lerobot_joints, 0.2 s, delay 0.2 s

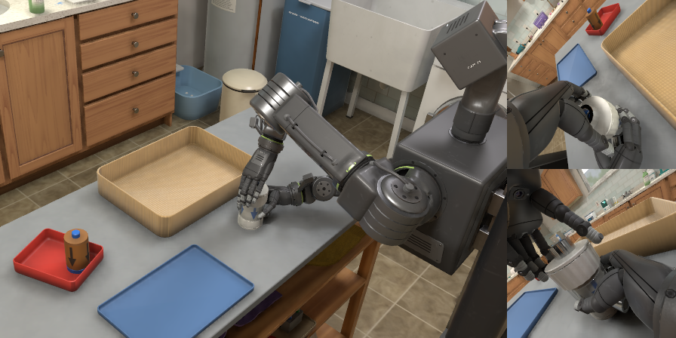R joints 32 33 -68 90 79 2 44, 503 25 846, 0 96 -28, 100 0 0, 57, tips 13 5 105, 18 74 106, 3 76 105, -11 76 102, -23 74 92. L joints 105 -6 -134 74 113 -80 163, 507 23 907, 1 -14 -99, 10 -99 14, 81, tips 13 11 103, 18 -89 104, 4 -90 105, -10 -90 102, -23 -87 86. Torso joints 740. Base. Camera -211 1010 1800, 49 -67 -56, -76 -64 11
{"right_j1.pos": 31.8, "right_j2.pos": 33.4, "right_j3.pos": -68.5, "right_j4.pos": 89.9, "right_j5.pos": 79.3, "right_j6.pos": 2.0, "right_j7.pos": 43.8, "right_grip.pos": 71, "right_thumb_x.pos": 12.8, "right_thumb_y.pos": 5.4, "right_thumb_z.pos": 104.6, "right_index_x.pos": 17.5, "right_index_y.pos": 74.1, "right_index_z.pos": 105.5, "right_middle_x.pos": 3.5, "right_middle_y.pos": 75.5, "right_middle_z.pos": 105.4, "right_ring_x.pos": -10.6, "right_ring_y.pos": 76.3, "right_ring_z.pos": 101.9, "right_little_x.pos": -22.8, "right_little_y.pos": 74.0, "right_little_z.pos": 91.7, "left_j1.pos": 105.1, "left_j2.pos": -6.1, "left_j3.pos": -134.4, "left_j4.pos": 74.4, "left_j5.pos": 112.8, "left_j6.pos": -80.4, "left_j7.pos": 162.9, "left_grip.pos": 100, "left_thumb_x.pos": 12.7, "left_thumb_y.pos": 10.8, "left_thumb_z.pos": 103.1, "left_index_x.pos": 18.0, "left_index_y.pos": -89.0, "left_index_z.pos": 104.3, "left_middle_x.pos": 3.5, "left_middle_y.pos": -89.6, "left_middle_z.pos": 105.4, "left_ring_x.pos": -10.4, "left_ring_y.pos": -90.3, "left_ring_z.pos": 102.2, "left_little_x.pos": -23.1, "left_little_y.pos": -86.7, "left_little_z.pos": 86.4, "t1.pos": 740.5, "forward.pos": 0.0, "left.pos": 0.0, "turn_left.pos": 0.0}

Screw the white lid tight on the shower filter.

{"right_j1.pos": 31.9, "right_j2.pos": 33.5, "right_j3.pos": -68.7, "right_j4.pos": 89.9, "right_j5.pos": 79.4, "right_j6.pos": 2.1, "right_j7.pos": 44.1, "right_grip.pos": 52, "right_thumb_x.pos": 14.8, "right_thumb_y.pos": 44.4, "right_thumb_z.pos": 95.6, "right_index_x.pos": 17.1, "right_index_y.pos": 54.7, "right_index_z.pos": 103.6, "right_middle_x.pos": 3.6, "right_middle_y.pos": 64.5, "right_middle_z.pos": 104.3, "right_ring_x.pos": -9.5, "right_ring_y.pos": 70.1, "right_ring_z.pos": 102.2, "right_little_x.pos": -22.3, "right_little_y.pos": 72.7, "right_little_z.pos": 92.0, "left_j1.pos": 105.0, "left_j2.pos": -8.6, "left_j3.pos": -137.5, "left_j4.pos": 70.2, "left_j5.pos": 120.3, "left_j6.pos": -80.6, "left_j7.pos": 167.0, "left_grip.pos": 100, "left_thumb_x.pos": 12.6, "left_thumb_y.pos": 10.9, "left_thumb_z.pos": 103.1, "left_index_x.pos": 18.0, "left_index_y.pos": -89.2, "left_index_z.pos": 104.3, "left_middle_x.pos": 3.5, "left_middle_y.pos": -89.7, "left_middle_z.pos": 105.4, "left_ring_x.pos": -10.1, "left_ring_y.pos": -90.0, "left_ring_z.pos": 102.1, "left_little_x.pos": -23.4, "left_little_y.pos": -88.6, "left_little_z.pos": 86.0, "t1.pos": 740.5, "forward.pos": 0.0, "left.pos": 0.1, "turn_left.pos": 0.0}
